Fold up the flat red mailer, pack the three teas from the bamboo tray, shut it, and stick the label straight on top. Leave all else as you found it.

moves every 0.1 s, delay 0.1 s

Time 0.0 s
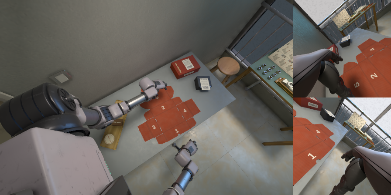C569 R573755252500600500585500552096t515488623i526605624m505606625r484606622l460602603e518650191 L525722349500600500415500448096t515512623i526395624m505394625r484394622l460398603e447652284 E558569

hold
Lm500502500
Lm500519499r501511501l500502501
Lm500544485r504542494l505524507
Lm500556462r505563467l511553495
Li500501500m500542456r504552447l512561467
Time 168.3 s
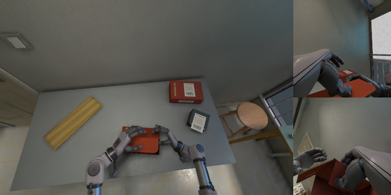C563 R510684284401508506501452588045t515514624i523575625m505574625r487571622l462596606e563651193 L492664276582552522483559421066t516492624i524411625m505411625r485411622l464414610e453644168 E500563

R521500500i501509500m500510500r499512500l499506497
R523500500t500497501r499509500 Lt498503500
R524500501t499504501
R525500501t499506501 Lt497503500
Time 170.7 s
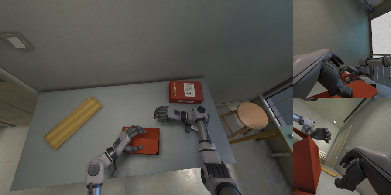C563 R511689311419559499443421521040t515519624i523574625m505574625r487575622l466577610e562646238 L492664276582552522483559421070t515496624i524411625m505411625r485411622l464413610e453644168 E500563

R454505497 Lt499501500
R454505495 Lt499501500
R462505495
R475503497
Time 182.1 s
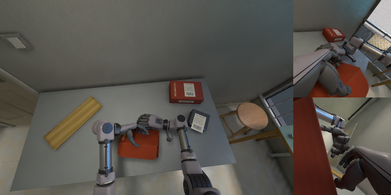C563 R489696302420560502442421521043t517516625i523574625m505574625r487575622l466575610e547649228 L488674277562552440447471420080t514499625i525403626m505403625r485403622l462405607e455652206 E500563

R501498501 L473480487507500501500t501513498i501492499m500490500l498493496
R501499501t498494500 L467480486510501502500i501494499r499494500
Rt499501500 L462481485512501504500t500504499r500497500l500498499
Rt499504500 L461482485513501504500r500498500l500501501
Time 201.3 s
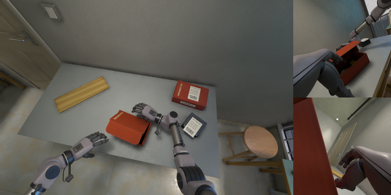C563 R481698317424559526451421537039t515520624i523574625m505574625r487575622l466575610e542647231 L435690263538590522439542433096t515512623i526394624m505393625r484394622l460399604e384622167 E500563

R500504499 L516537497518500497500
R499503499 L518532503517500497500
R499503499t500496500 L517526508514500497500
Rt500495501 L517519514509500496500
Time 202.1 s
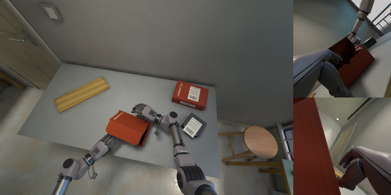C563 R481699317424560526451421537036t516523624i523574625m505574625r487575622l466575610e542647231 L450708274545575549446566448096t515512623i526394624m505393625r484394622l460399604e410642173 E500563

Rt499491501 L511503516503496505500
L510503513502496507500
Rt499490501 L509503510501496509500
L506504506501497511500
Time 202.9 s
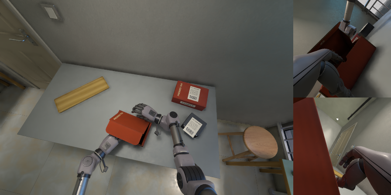C563 R481698317424559526451421537037t515522624i523574625m505574625r487575622l466575610e542647231 L455712281519583553433550445096t515512623i526394624m505393625r484394622l460399604e429648171 E500563

Rt499488501 L495505507497500512500
Rt499487501 L493505509497501512500
L494505508496501512500
Rt498486500 L494505509496501512500
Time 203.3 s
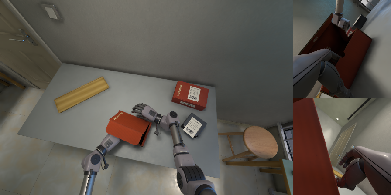C563 R481698317424559526451421537038t516521624i523574625m505574625r487575622l466575610e542647231 L452714284505587549425536444096t515512623i526394624m505393625r484394622l460399604e437649174 E500563

L494505509496501512500
L494505509497501511500
L495505508496501511500
Rt498486501 L494505508496501511500
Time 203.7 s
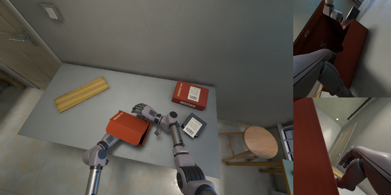C563 R481698317424559526451421537039t515521624i523574625m505574625r487575622l466575610e542647231 L449717288491589544420520444096t515512623i526394624m505393625r484394622l460399604e442651179 E500563

L495504507497501510500
Rt498485501 L497503504
L499501500499500502500
L500500499
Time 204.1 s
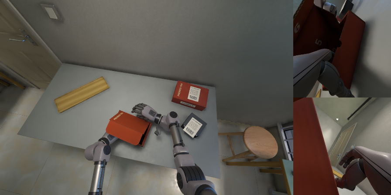C563 R481698317424559526451421537039t516520624i523574625m505574625r487575622l466575610e542647231 L447718290483589542418511444096t515512623i526394624m505393625r484394622l460399604e445652183 E500563

Rt497485500
hold
Rt497484500
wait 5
Rt497483500
hold
hold
hold
Rt497483501
hold
hold
Rt497483500
hold
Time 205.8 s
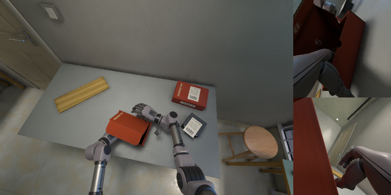C563 R481698317424559526451421537040t515519624i523574625m505574625r487575622l466575610e542647231 L447718290483589542418511444096t515512623i526394624m505393625r484394622l460399604e446652183 E500563

hold
hold
hold
hold
hold
Rt497482499
hold
hold
hold
hold
Rt497484500
hold
Rt497485500
hold
hold
hold
hold
Rt497485500
hold
Rt497486501
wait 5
L500503499
L500505499
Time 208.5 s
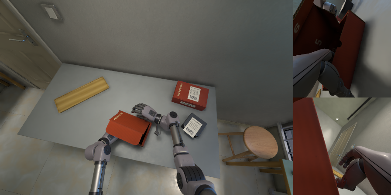C563 R481698317424559526451421537039t515520624i523574625m505574625r487575622l466575610e542647231 L447718290483589542418511444096t515512623i526394624m505393625r484394622l460399604e446652183 E500563

L500505499
Rt498485500 L500503499
L500503499
hold
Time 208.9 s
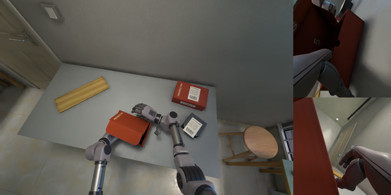C563 R481698317424559526451421537039t515520624i523574625m505574625r487575622l466575610e542647231 L447719290483589542418511444096t515512623i526394624m505393625r484394622l460399604e445652183 E500563

L501502499
Rt498485501 L503502498
L505503498500501501500
L506503497500502501500
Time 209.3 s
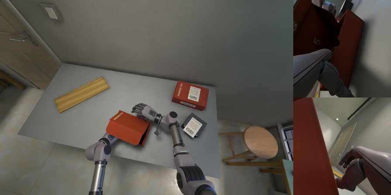C563 R481698317424559526451421537039t515520624i523574625m505574625r487575622l466575610e542647231 L448719290484589542418512444096t515512623i526394624m505393625r484394622l460399604e446652183 E500563

L506503496499502501500
L506503496499502501500
L506503496499502501500i500501500
L506503496499502501500
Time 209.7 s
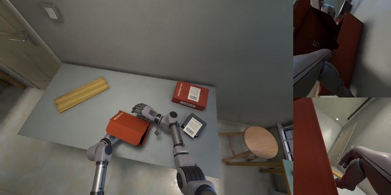C563 R481698317424559526451421537039t515520624i523574625m505574625r487575622l466575610e542647231 L450720290485589543417512446096t515512623i526394624m505393625r484394622l460399604e447652183 E500563

L506503495499503501500
Rt497485500 L506503495
L505503496499502501500i500502501
L504503496i500502501
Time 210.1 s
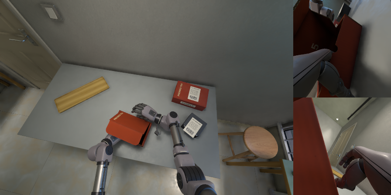C563 R481698317424559526451421537039t515520624i523574625m505574625r487575622l466575610e542647231 L452719289486589544415512448096t515512623i526394624m505393625r484394622l460399604e449652182 E500563

hold
Li500502500
Li500503500
Li500503501
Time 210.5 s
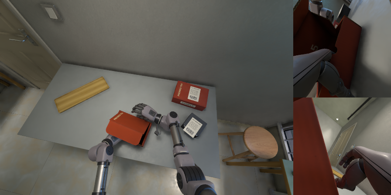C563 R481698317424559526451421537039t515520624i523574625m505574625r487575622l466575610e542647231 L453719289486589544415512449096t515512623i526394624m505393625r484394622l460399604e449652182 E500563

Li500505502
Li499507502
Li499508502
Rt497485500 Li499508502
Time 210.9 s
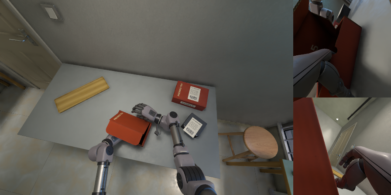C563 R481698317424559526451421537039t515520624i523574625m505574625r487575622l466575610e542647231 L453719289486589544415512449096t515512623i526395624m505393625r484394622l460399604e449652182 E500563

Li499510503
Li499512503
hold
Li499512503
L499504497
hold
Li499511502
hold
Li499511502
Rt496485500
Rt496485501 Li499512503
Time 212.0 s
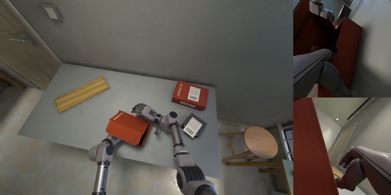C563 R481698317424559526451421537039t515520624i523574625m505574625r487575622l466575610e542647231 L454719289487589544415513449096t515512623i526398625m505393625r484394622l460399604e449652182 E500563

hold
L498503496498500501500i499511502
R500505498500499500500 L498498494499500500500i499510502
Rt500494499 L498494491500499497500
Rt501499499 L500492489502497492500i499506501
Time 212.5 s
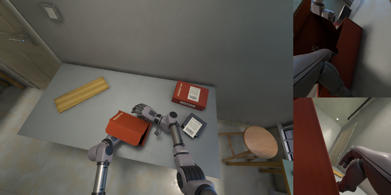C563 R481699317424559525451421537051t511508625i523574625m505574625r487575622l466575610e542647232 L453718288488589544415514449096t515512623i525407627m505393625r484394622l460399604e448651180 E500563

Rt502502499 L501492489503497487500i501491498
Rt503503500 L501494488504497484500i501487497
Rt503504500 L500494488505497482500i501487497
Rt504504500 L500494488505497482500
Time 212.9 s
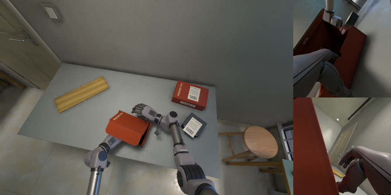C563 R481699317424559525451421537048t512512624i523574625m505574625r487575622l466575610e542647232 L455715283504588548422532446096t515512623i526399626m505393625r484394622l460399604e438649174 E500563

Rt503505500 L500494490504497482500
Rt503505500 L499494494503499481500
Rt502505500 L497494495501501481500
Rt501504500 L492493493500503483500
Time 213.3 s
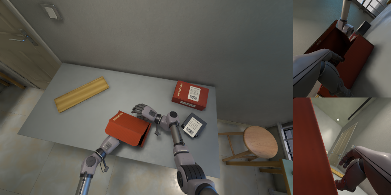C563 R481699317424559525451421537042t516517624i523574625m505574625r487575622l466575610e542647232 L455712280524581553436554446096t515512623i526395624m505393625r484394622l460399604e424647172 E500563

Rt500503500 L489493488498504485500
Rt499501500 L484493481497504488500
L481492475496504492500
L478490472495503498500
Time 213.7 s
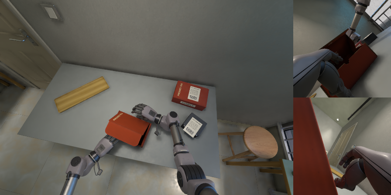C563 R481699317423559525451421537039t516520624i523574625m505574625r487575622l466575610e542647232 L450709273542577549445564447096t515512623i526395624m505393625r484394622l460399604e409641171 E500563

L477485473493502503500
L478477479489501505500
L479471488486501504500
L480465495483501503500
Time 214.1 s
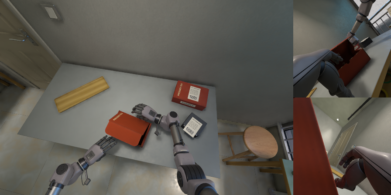C563 R481699317423559525451421537039t515520624i523574625m505574625r487575622l466575610e542647232 L441701263540584537441554441096t515512623i526395624m505393625r484394622l460399604e393629165 E500563

L481461501481501503500
R499500500 L486460509481500502500
L491460515481500501500
L494460519480499500500
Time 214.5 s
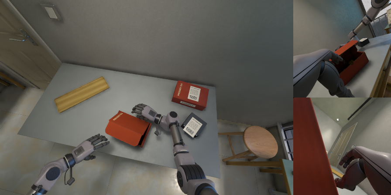C563 R481699317423559525451421537039t515520624i523574625m505574625r487575622l466575610e542647232 L433685263537592512438535430096t515512623i526395624m505393625r484394622l460399604e377616172 E500563

L495462520481499499500
L497470516485499499500
L498478511489500499500
L499490505494500499500
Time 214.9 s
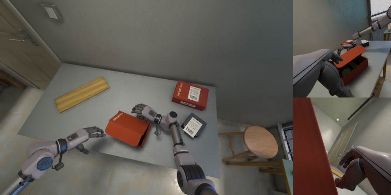C563 R481699317423559525451421537039t515520624i523574625m505574625r487575622l466575610e542647232 L431671270537592490439516423096t515512623i526395624m505393625r484394622l460399604e368608185 E500563

hold
hold
hold
L500500500
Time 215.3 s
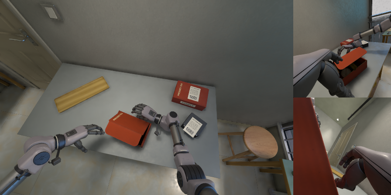C563 R481699317423559525451421537039t515520624i523574625m505574625r487575622l466575610e542647232 L431669270538592487439514422096t515512623i526395624m505393625r484394622l460399604e368608186 E500563

hold
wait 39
L501500501t500498501i500502501m500501500r500501500l500501500
R500499500 L508498503500501497500t500491501i499506501m500504500r500504500l501503502
R500498500 L516495505500502493500t500488501i499509501m500507500r501507500l501505503
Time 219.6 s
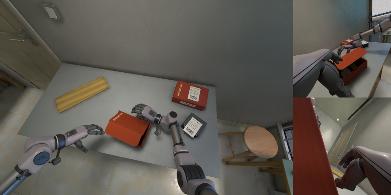C563 R481699317423559525451421537039t515520624i523574625m505574625r487575622l466575610e542647232 L432669271539591487438515423096t515509624i526398625m505395625r484395622l461402605e369611185 E500563

R501497499 L526491508500503488500t500487501i499510500m500510500r501510500l501506503
R500496499 L534489510501504484500t500495500m500511500r501511500l502508503
R500496499 L538490511501505482500t500496500i500502499m500510500r500505500l501504502
R500496500500501500500 L538493512501506482500i500502500m500505500r500505500l501502501
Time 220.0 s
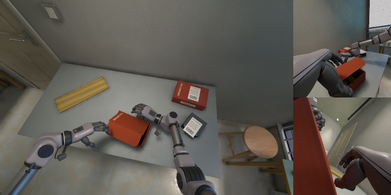C563 R481697317424559525451421537039t515520624i523574625m505574625r487575622l466575610e541647230 L448664275559579484439531427074t515497624i525408626m505409625r485407622l463409608e382627187 E500563

R500497500 L538498512501505482500t500497500i500501500m500499500r500503500l500501501
R500498500 L539504512500505482500t500492500i500504500m500501500
L539510511500505482500t500499500i500502500m500502500r500502500
L538514512500505482500t500497500m500502500r500501500
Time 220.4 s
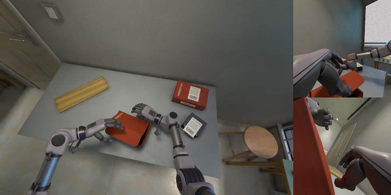C563 R481697317424559526451421538039t515520624i523574625m505574625r487575622l466575610e541648229 L463665279575563480443545431067t515492624i524411626m505409625r485410622l463411609e403644194 E500563

R500501499 L530516510501504486500t500504500m500501500
R499504498 L521517508501503491500t500503500
R498506498 L511516505500501495500
R499506498 L504514503t500501500
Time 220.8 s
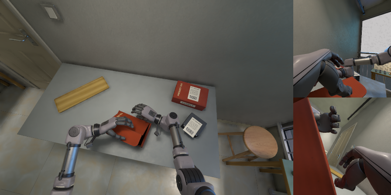C563 R481698316424559526451421538039t515520624i523574625m505574625r487575622l466575610e541648229 L474672283583551477448554434070t515495624i524411626m505410625r485410622l463411609e418650200 E500563

R499504499 L500508501
Rt500498500
hold
hold
Rt501495501
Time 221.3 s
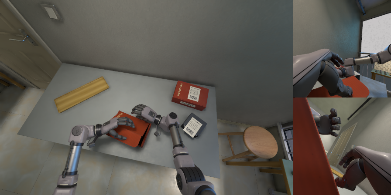C563 R481699316424559526451421537037t514522624i523574625m505574625r487575622l466575610e541647230 L474674283583551477448554434070t515496624i524411626m505410625r485410622l463411609e419650200 E500563

L500501499
Rt501494501 L499506499503497500500
L499511498506494501500
L500515498507493501500
Rt501494500 L501517499508494501500
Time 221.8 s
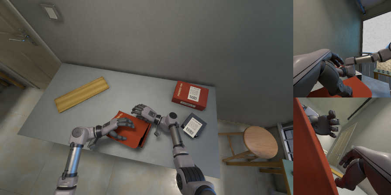C563 R481699316424559526451421537038t515521624i523574625m505574625r487575622l466575610e541647230 L474677283583553484451557434070t515496624i524411626m505410625r485410622l463411609e419650197 E500563

L502518502507496502500
Rt502493501 L503516504504499505500
L506514506499502508500
L507512506495505511500t498499500
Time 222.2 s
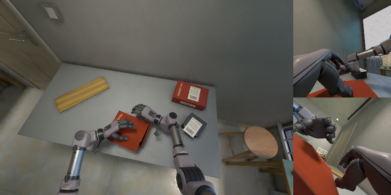C563 R481699316424559526451421537039t515520624i523574625m505574625r487575622l466575610e541647230 L475685284580559490450558436072t517497624i524411626m505410625r485410622l463411609e423651198 E500563

R500502498t502493501 L507510507492506512500
L507509507491507512500t497497500
L507509506491507512500t496496500
L507509506491508511500
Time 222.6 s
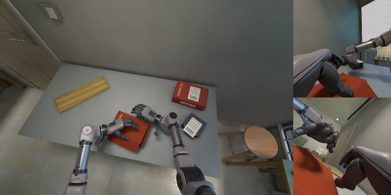C563 R481699316424559526451421537039t515520625i523574625m505574625r487575622l466575610e541647230 L477689286569568477436543436073t517499624i524411626m505410625r485410622l463411609e431653205 E500563

Rt502492500 L507509506491508510500t495495500
L506507507493507509500t494493500
L504503505496504506500
Lt493489500
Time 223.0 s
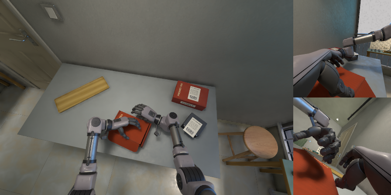C563 R481699317424559526451421537039t514520624i523574625m505574625r487575622l466575610e541647230 L479693287557573462426525438076t518502624i524411626m505410625r485410622l463411609e438653213 E500563

Rt504492501 Lt493488500
Lt492487500
Rt505491501 L500499502t492490500i500497500m500497500r500497500l499497499
R500503497499501500500 L499495499t491493501i501493500m500494500r499493500l499494498
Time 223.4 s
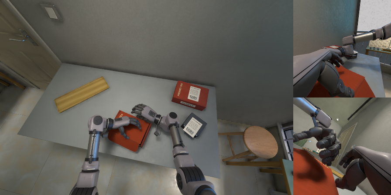C563 R481698317424559526451421537039t513520624i523574625m505574625r487575622l466575610e541647230 L479693287556573461425524438076t517501624i524410626m505410625r485410622l463410609e438653213 E500563

R499503498499502500500 L498491496t491498501i501490500m500490500r499490500l498492497
R499503497t505491501 L495489491503501499500t492500501m500489500r499491500l498492496
L493489486506501497500t495508499i501492499m500489500r499493500l498493496
L491492479509502496500t498511498r499494500
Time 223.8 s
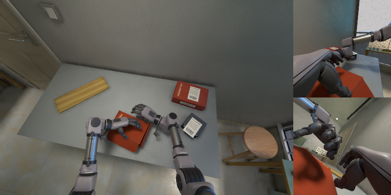C563 R481699316424559527452421538045t518514625i523574625m505574625r487575622l466575610e541648229 L477689284557574464425528440087t509501625i525399625m505397626r484399622l461403606e435653208 E500563

Rt499499500 L490496475511502495500t500512497i500496499r500495500
Rt499501500 L491500477511501495500t504508498l499496498
Rt498503500 L492505480509501495500t506504500i500499500
Rt499503500 L494509484505501497500
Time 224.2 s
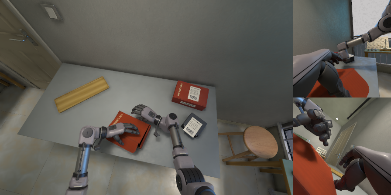C563 R481699316424559527452421538045t517514625i523574625m505574625r487575622l466575610e541648229 L474688275561575475426541446096t512513623i526395624m505394626r484394622l461399604e427652197 E500563

Rt499504499 L496513489502500499500
L497514492501500499500t501499500
L497512493t501500500
Rt499501500 L498507496
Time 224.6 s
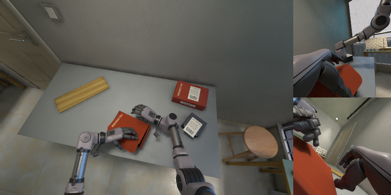C563 R481699316424559527452421539041t516518624i523574625m505574625r487575622l466575610e541648229 L472694271562575476427544448096t515512623i526396625m505394626r484394622l460398603e425652194 E500563

hold
hold
L500501500
hold
R500498496500501500500
